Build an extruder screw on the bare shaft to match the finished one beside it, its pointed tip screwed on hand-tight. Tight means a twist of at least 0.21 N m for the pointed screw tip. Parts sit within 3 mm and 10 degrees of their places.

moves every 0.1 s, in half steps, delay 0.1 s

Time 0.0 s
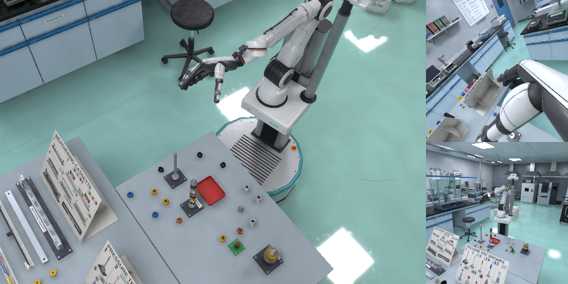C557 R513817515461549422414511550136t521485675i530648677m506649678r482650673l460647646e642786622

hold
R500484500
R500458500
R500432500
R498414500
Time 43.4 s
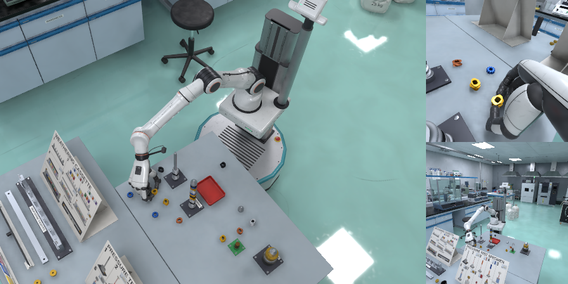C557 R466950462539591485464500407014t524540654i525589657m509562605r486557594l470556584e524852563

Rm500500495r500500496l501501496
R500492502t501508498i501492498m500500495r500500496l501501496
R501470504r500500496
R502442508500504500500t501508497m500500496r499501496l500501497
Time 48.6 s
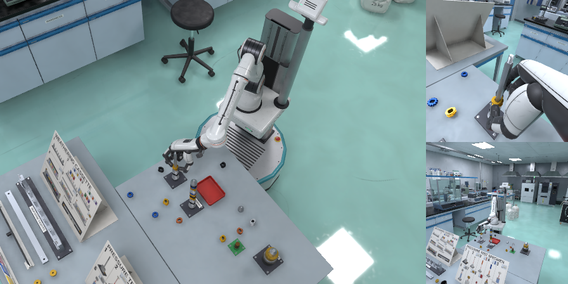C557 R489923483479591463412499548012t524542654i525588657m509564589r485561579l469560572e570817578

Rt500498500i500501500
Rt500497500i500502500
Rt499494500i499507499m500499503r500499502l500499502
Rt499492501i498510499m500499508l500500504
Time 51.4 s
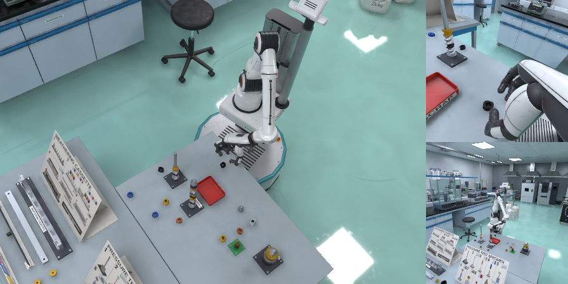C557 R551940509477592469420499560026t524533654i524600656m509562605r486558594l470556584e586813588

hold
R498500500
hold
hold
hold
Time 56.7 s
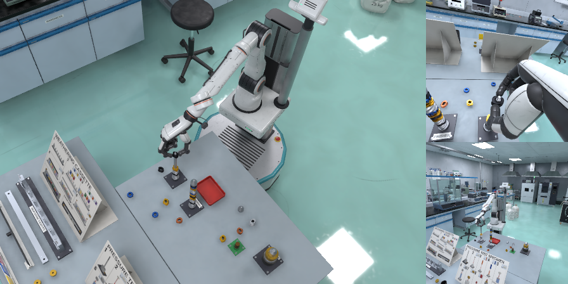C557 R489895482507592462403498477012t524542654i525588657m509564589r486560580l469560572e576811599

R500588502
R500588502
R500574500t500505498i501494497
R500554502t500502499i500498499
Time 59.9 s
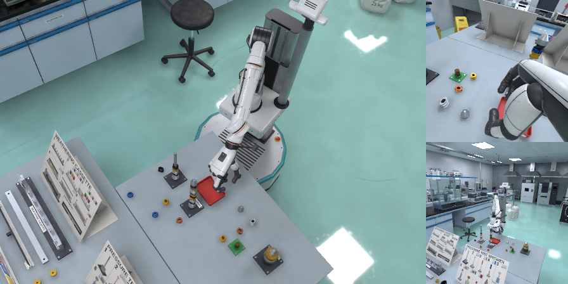C557 R554918454528591471428500431026t524534655i524600657m509562605r486557594l470555585e578813588

R508518399498482499500
R491526397495484497500
R475530401495486497500
R463532408496488499500
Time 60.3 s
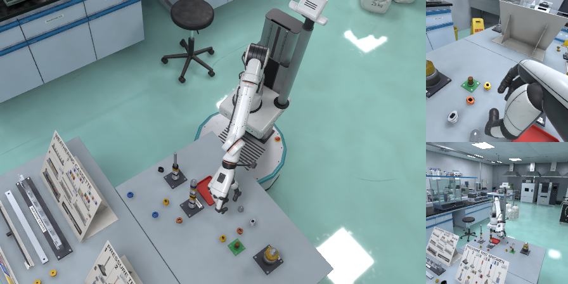C557 R554923435532591475437501423026t524534655i524600657m509562605r486557594l470555585e574819572

R457534412496490499500
R458542416496492499500
R466550424496494499500
R482550447496496499500
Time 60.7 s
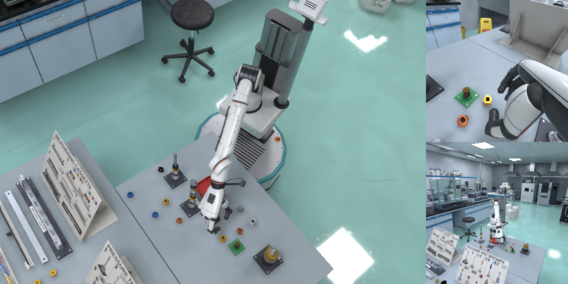C557 R546932416535591478443502418026t524534655i524600657m509562605r486557594l470555585e567832553

R496546466
R502526485
R503508497
hold
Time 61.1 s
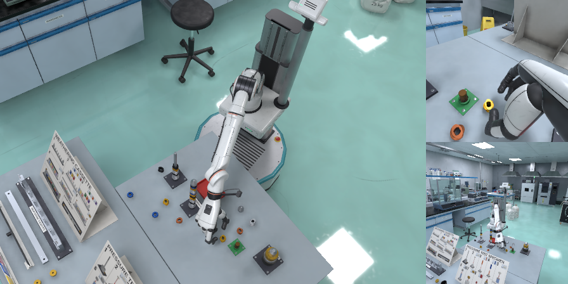C557 R545940409536590477444501417026t524534655i524600657m509562605r486557594l470555585e564840545

hold
R509522496t500501500i500499500
R518542489t500504500i500497500
R522550488t500506500i500495500
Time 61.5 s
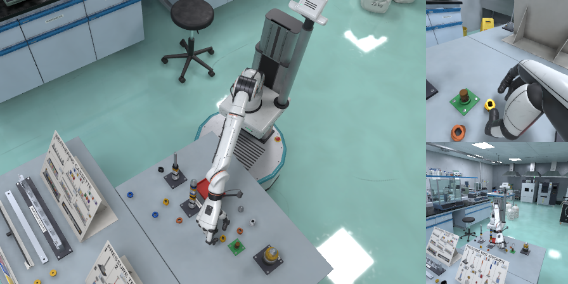C557 R547945408536590477444501417024t524535655i524599657m509562605r486557594l470555585e564843543

R516536492i501495500
R508518498i501495500
R502504501i501495500
R500498502t500501500i500495500
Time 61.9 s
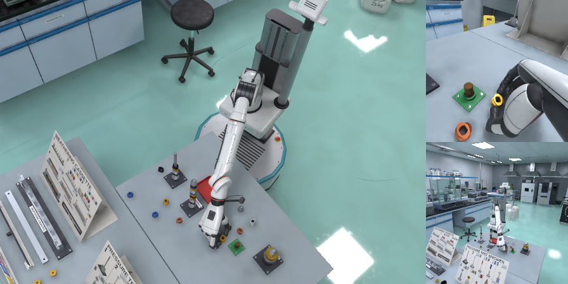C557 R549950407536590477444501417016t524540655i525593657m509562605r486557594l470555585e564845541

Rt500502500i500495500
Rt501503500i501495500
Rt500499499i500499499
Rt501502498i501497498m500500499r500500499l500500499
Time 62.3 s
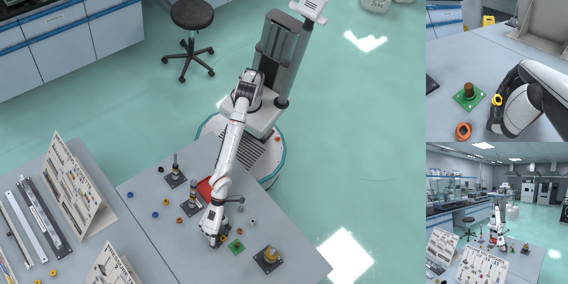C557 R549950407536590476444500417013t524541655i525589657m509562605r486557594l470555585e565845541

Rt501506497i501494497m500499495r500500496l501500496
Rt501508497i501493497
Rm500500495r500500496l501501496
Rt501508498i501492497m500500495r500500496l501501496
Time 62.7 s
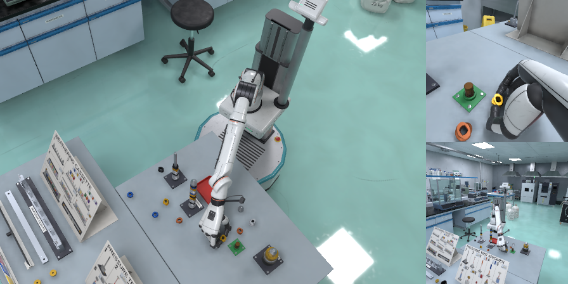C557 R549950407536590476444500417011t524542654i525587656m509561601r486557590l470555581e565845541

Rr500501496
Rm500500496r500501496l500501497
R499494502m500500496r500501496l500501497
hold
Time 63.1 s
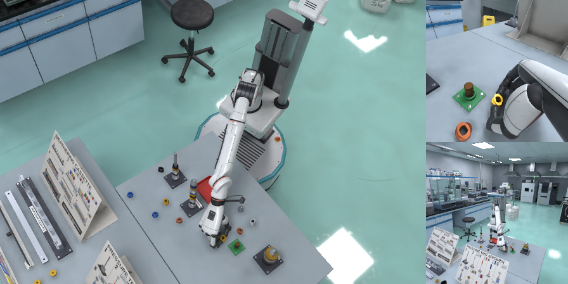C557 R549950407536590477444500417011t524542654i525587656m509562594r486557584l470557576e565845541

Rm500501496r499501497l500501497
hold
Rm500501497r500502498l500501498
R501484504
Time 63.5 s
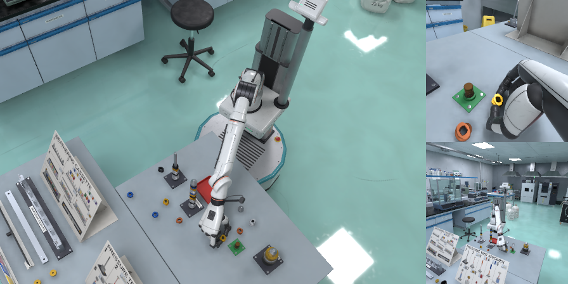C557 R549950407536590476444500417012t524542654i525587656m509563590r486559581l469559573e564845541

R500456506500502500500m500501499r500502498l500501499
R498436515498508500500
R495430530500518500500
R496438540502524500500
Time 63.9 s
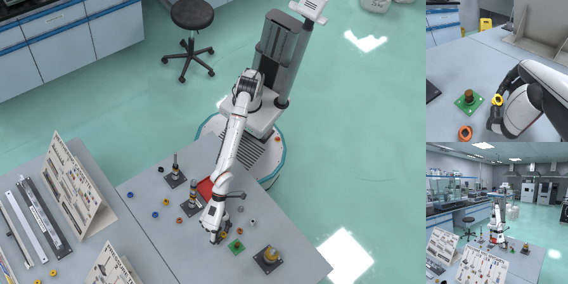C557 R548940409535590474440500420012t524542654i525587656m509564589r486560580l469559572e566841544

R494450541500526502500
R494464541502526501500
R496468542502526500500
R495466545502528500500
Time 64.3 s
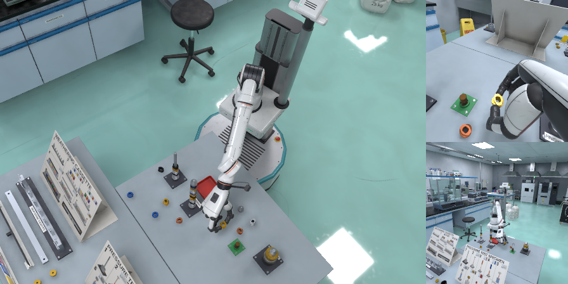C557 R547930418528590467424500435012t524542654i525587656m509564589r486560579l469560572e571829556

R494464549502532501500
R492460551502534501500
R493458553502534501500
R491458554502536501500
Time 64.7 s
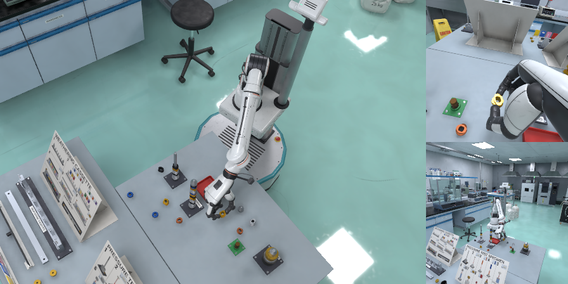C557 R545922427521590462412500453012t524542654i525587656m509564589r486560579l469560572e575824563

R493460553502538501500
R491462554502536500500
R490462552502536500500
R486462553502536500500
